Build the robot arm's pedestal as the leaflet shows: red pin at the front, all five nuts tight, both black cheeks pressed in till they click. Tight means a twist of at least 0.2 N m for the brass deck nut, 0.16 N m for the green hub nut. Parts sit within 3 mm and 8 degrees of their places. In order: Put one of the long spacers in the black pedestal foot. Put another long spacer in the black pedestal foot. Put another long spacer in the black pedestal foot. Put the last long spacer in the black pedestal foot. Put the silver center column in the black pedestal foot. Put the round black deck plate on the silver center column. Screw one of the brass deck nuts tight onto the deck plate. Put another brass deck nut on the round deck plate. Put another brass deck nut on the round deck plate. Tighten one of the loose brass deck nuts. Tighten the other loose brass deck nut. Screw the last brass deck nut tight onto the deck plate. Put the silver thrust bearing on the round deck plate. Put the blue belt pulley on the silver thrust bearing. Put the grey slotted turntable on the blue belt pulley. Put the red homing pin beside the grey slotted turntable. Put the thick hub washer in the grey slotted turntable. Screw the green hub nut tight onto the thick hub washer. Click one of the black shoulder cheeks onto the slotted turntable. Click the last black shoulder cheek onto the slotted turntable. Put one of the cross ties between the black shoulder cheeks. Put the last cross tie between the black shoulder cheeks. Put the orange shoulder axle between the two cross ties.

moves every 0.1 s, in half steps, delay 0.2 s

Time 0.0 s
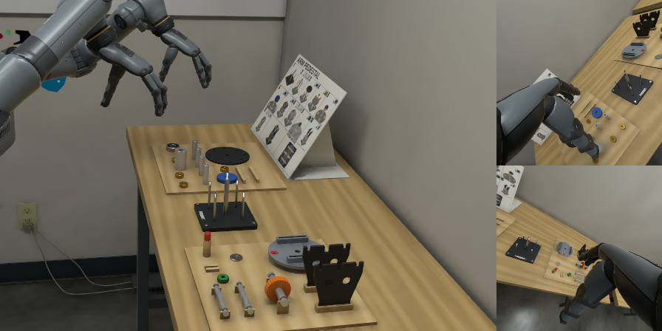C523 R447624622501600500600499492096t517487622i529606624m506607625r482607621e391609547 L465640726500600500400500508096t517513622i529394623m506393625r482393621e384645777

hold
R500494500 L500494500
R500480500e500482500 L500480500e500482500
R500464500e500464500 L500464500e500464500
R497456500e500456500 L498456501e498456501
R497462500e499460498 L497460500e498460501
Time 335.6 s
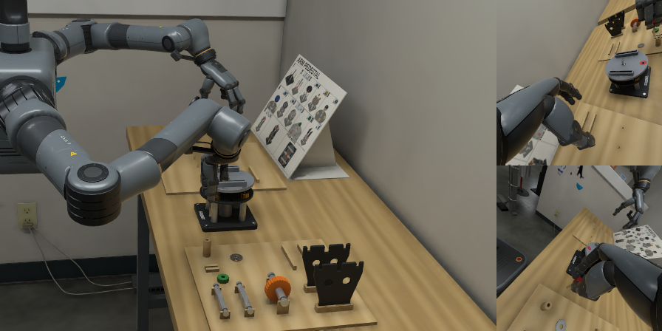C523 R489677639500600498486502599006t517535623i524555625m506558624r487542557e444640547 L489662731499600500410499544075t517499623i528408625m506408624r487460567e388629780

R488450593502532499500t502515495
R485452587502532499500
R484464575502528499500
R484480562502524499500
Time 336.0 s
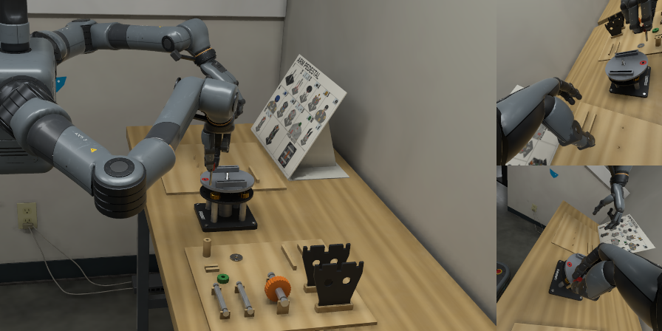C523 R488668656499600498507502600005t517535623i524555625m506558624r486543557e452640555 L489662731499600500410499544075t517499623i528408625m506408624r487460567e388629780

R487510547502518499500
R491538533500512500500
R494546518
R498536507503502500500
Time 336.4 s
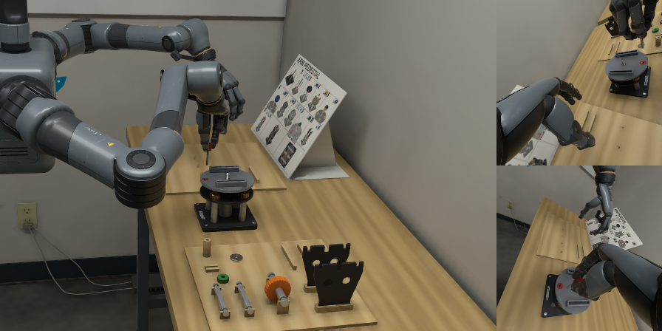C523 R485665671500600498526502597005t517535623i524555625m506558624r486543557e459642565 L489662731499600500410499544075t517499623i528408625m506408624r487460567e388629780

R500520500502502499500
hold
hold
hold
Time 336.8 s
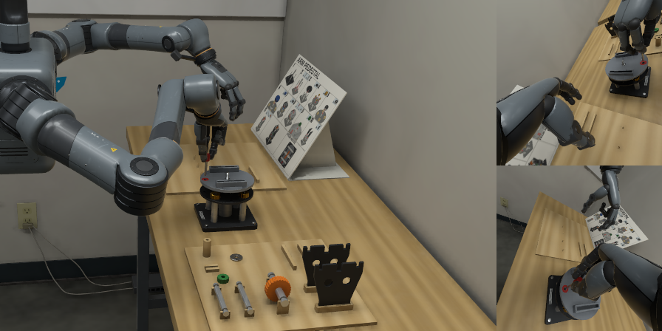C523 R484672673500600499528501596005t517535623i524555625m506558624r486543557e458645565 L489662731499600500410499544075t517499623i528408625m506408624r487460567e388629780

hold
R499504498502500499500
R496508498505500496500
R496512498505500496500
R497512497503500497500
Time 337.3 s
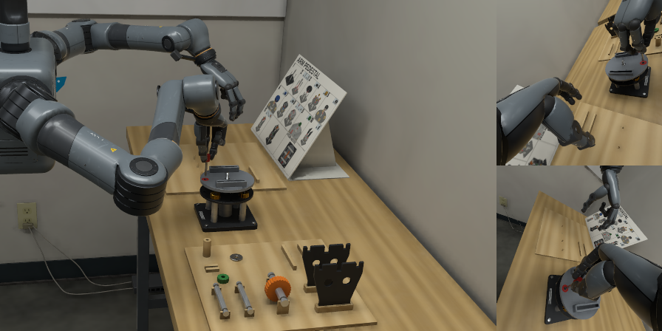C523 R484672673501600500528500596005t517535623i524555625m506558624r486543557e457645564 L489662731499600500410499544075t517499623i528408625m506408624r487460567e388629780

R499512498
R500512500
R500510500
R500506500
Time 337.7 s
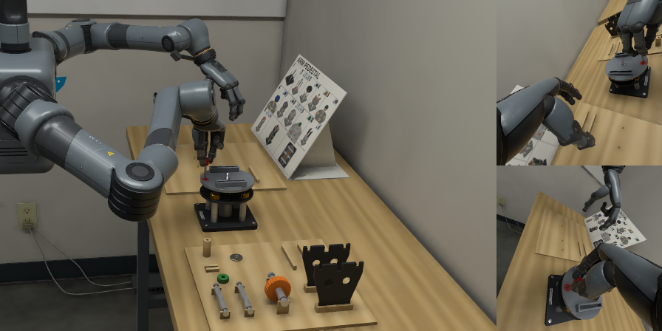C523 R484675673502600502528498596005t517535623i524555625m506558624r486543557e456647563 L489662731499600500410499544075t517499623i528408625m506408624r487460567e388629780

hold
hold
hold
R499506498
R499516498
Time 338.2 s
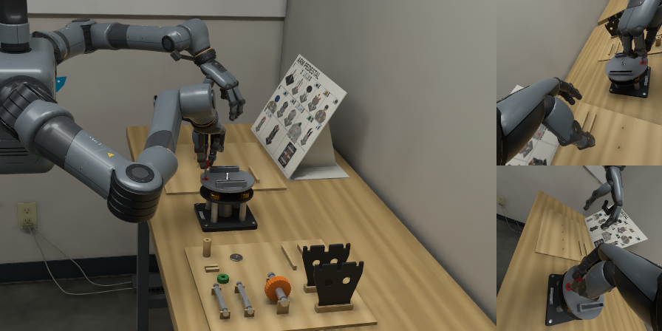C523 R484676673502600501528498596005t517535623i524555625m506558624r486543557e456647563 L489662731499600500410499544075t517499623i528408625m506408624r487460567e388629780

R499524498500500497500
R500528500
R500526500
R500520500
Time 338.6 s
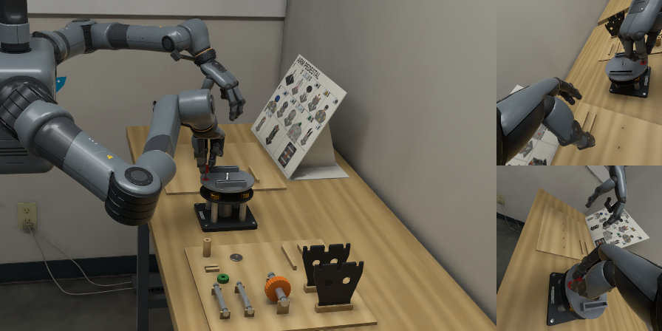C523 R484680672503600502528498596005t517535623i524555625m506558624r486543557e455649563 L489662731499600500410499544075t517499623i528408625m506408624r487460567e388629780

R500512500
R499508498
Rt501514495m500492496
hold
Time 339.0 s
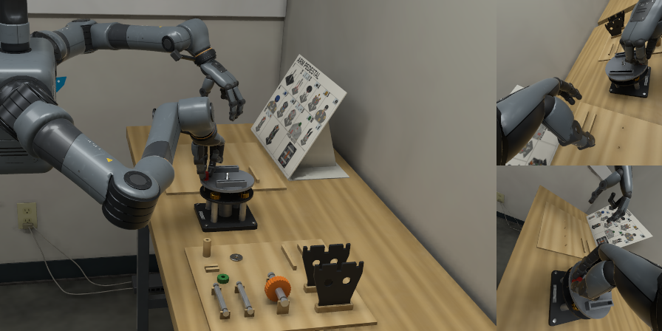C523 R484684672503600502528498596005t517535623i524555625m506558624r486543557e454651562 L489662731499600500410499544075t517499623i528408625m506408624r487460567e388629780

hold
R500498500t501507498i500496499m500496498
Rt501500500i500501500m500500501
R500498500t500499500m500501500
R500496500t500499500i500502500m500502500
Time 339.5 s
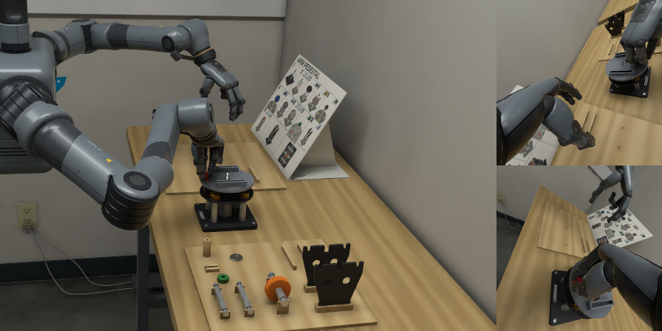C523 R484684672503600502528498596006t517534623i524556625m506559625r486543557e454651562 L489662731499600500410499544075t517499623i528408625m506408624r487460567e388629780

R500482500t500498500i500502500m500502500e506484498
R500464500t500498500i500503500m500503500
R502442496t500492500i501512500m500509500r500499504
R506432488t500487500i501516500m500513500r500499505
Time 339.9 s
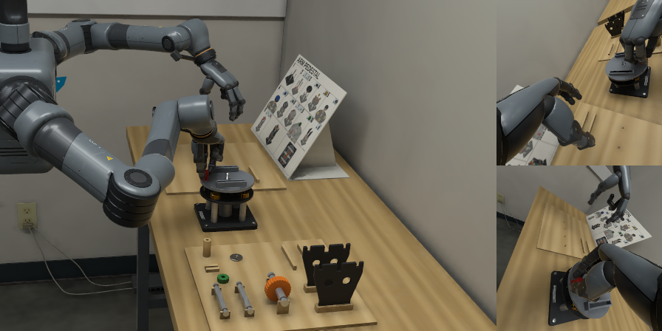C523 R484680672503600502528497596011t517532623i524558625m506561625r486543557e455648562 L489662731499600500410499544075t517499623i528408625m506408624r487460567e388629780

R511452476t500487500i501515500m500512500r500499505
R519482464498504501500r500499505
R528512449500506503500r500499505
R538530436500506503500r500499504
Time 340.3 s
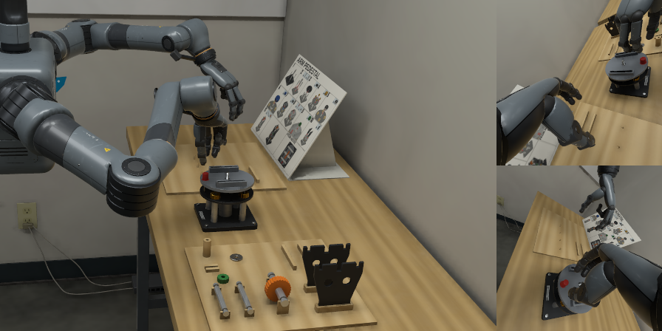C523 R486670668503600501529498596039t517519624i526574625m506574625r487542562e455643559 L489662731499600500410499544075t517499623i528408625m506408624r487460567e388629780

R540542426498508501500
R543544419498508501500
R540544416498508501500
R537544416498510501500
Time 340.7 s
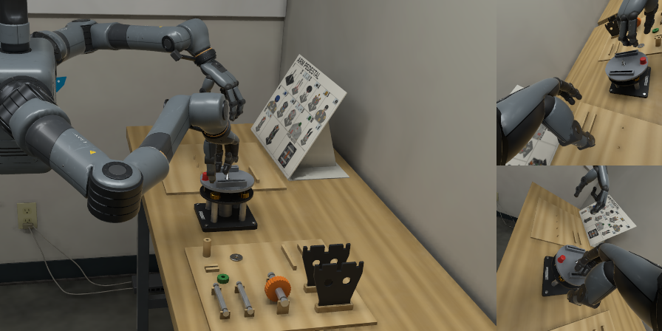C523 R494678652502600501534499594041t517518623i526575625m506575625r487541566e446641549 L489662731499600500410499544075t517499623i528408625m506408624r487460567e388629780

R537544416498510501500
R535544420497508503500
R530544429497506503500
R522548441498506501500
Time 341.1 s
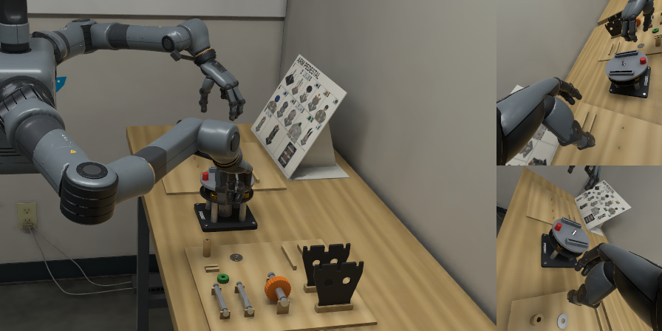C523 R501686636501600500540500592041t517518623i526575625m506575625r487541566e439639543 L489662731499600500410499544075t517499623i528408625m506408624r487460567e388629780

R516562456e485504491
R512574470499504498500
R506564485
R501542494
